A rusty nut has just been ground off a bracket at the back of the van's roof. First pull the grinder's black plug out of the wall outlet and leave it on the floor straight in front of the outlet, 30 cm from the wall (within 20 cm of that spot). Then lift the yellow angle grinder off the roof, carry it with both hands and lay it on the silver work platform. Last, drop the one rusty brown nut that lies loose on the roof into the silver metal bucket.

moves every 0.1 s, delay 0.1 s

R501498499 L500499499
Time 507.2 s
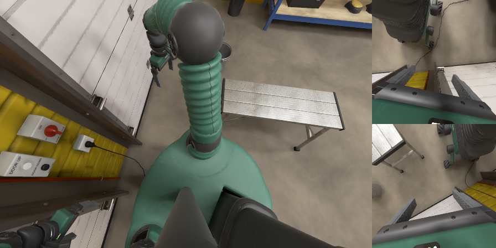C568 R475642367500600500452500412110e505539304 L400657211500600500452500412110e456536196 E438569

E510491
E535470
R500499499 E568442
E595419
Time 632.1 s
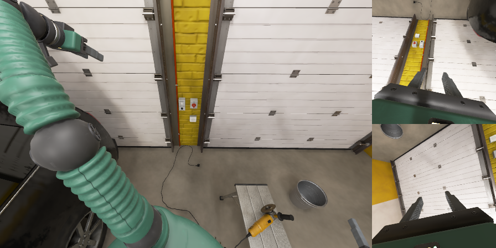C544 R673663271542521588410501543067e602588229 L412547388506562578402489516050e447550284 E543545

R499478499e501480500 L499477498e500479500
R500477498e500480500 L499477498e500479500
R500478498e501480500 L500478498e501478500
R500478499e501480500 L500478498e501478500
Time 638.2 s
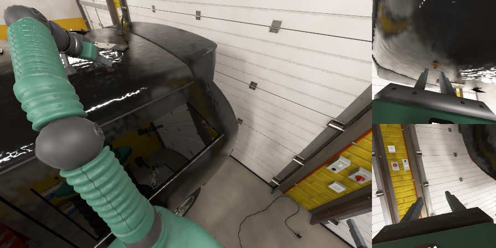C544 R673665271542521588410501543067e602588229 L416557397507562578402489518032e449549285 E543545

L500499498
hold
hold
hold
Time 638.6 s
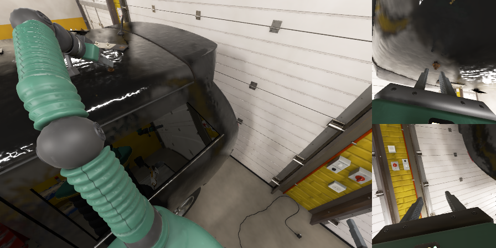C544 R673665271542521588410501543067e602588230 L416558398507562578402489518032e449549285 E543545

hold
L499503504
L499506508
L498508510501501500500
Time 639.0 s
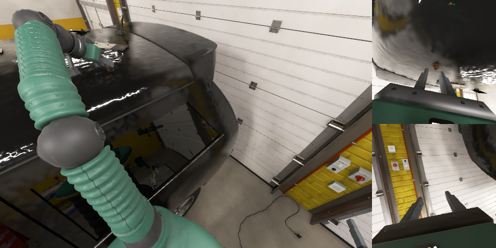C544 R673665271542521588410501543067e602588230 L416559400507562578402489518032e448549286 E543545

L498508510
L498507509
L499505507
L499502503
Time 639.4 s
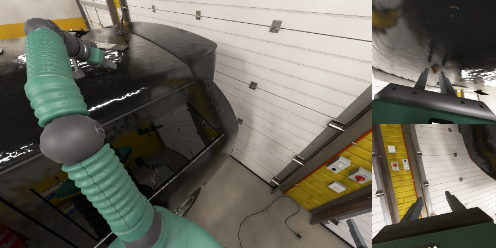C544 R673665271542521588410501543067e603588229 L416563404508561579402489519032e447550288 E543545

hold
hold
hold
hold
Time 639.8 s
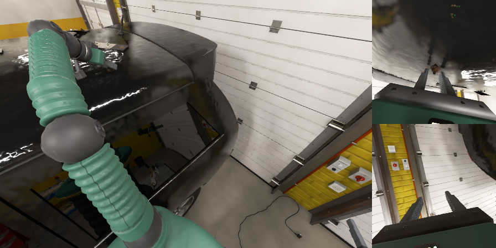C544 R673665271542521588410501543067e602588229 L416563405508561579402489519032e447550288 E543545

hold
L500498497
L500497497
hold
hold
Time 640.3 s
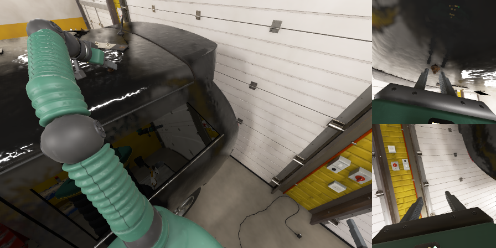C544 R673665271542521588410501543067e602588229 L416563405508561579402488519032e447550288 E543545

hold
L499499498500500500497
L499498498500500500496
hold
L500498498500500500497
